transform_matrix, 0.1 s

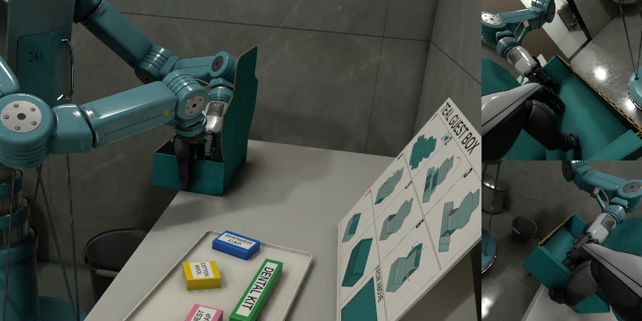R 485 -67 25, 0 -4 -100, 5 100 -4, 31, tips 15 25 124, 21 71 125, 4 72 125. L 496 68 17, 1 0 -100, 0 100 0, 56, tips 16 -12 124, 21 -84 125, 4 -82 125. Camera 746 -1101 456, -14 93 -34, 98 17 7
right matrix: -0.999 0.050 -0.003 0.485 0.051 0.998 -0.044 -0.067 0.000 -0.044 -0.999 0.025; gripper: 0.031; thumb: 0.015 0.025 0.124; index: 0.021 0.071 0.125; middle: 0.004 0.072 0.125
left matrix: -1.000 0.001 0.009 0.496 0.001 1.000 0.002 0.068 -0.009 0.002 -1.000 0.017; gripper: 0.056; thumb: 0.016 -0.012 0.124; index: 0.021 -0.084 0.125; middle: 0.004 -0.082 0.125

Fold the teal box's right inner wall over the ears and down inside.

right matrix: -0.999 0.050 -0.002 0.486 0.050 0.997 -0.052 -0.070 0.000 -0.052 -0.999 0.022; gripper: 0.013; thumb: 0.016 0.031 0.123; index: 0.021 0.066 0.124; middle: 0.004 0.069 0.124
left matrix: -1.000 0.001 0.000 0.494 0.001 1.000 0.016 0.072 0.000 0.016 -1.000 -0.002; gripper: 0.055; thumb: 0.015 -0.013 0.125; index: 0.021 -0.082 0.126
